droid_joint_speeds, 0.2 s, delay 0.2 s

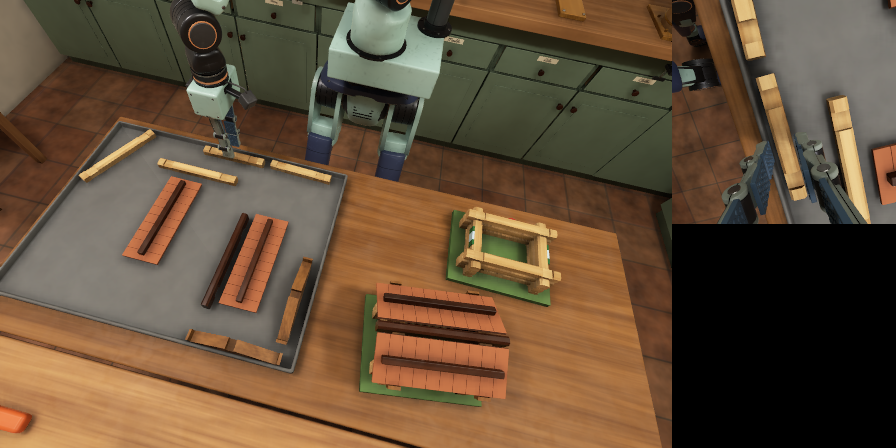R joints 33 31 -8 119 8 32 -138, 351 -273 61, 0 0 -100, 100 1 0, 26. Torso joints 414. Base. Camera 840 53 671, -49 -5 -87, -23 97 8

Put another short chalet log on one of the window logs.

[-0.02, 0.06, 0.01, -0.04, 0.01, -0.01, 0.02, 0.81, 0.000, 0.000, 0.000, 0.00]
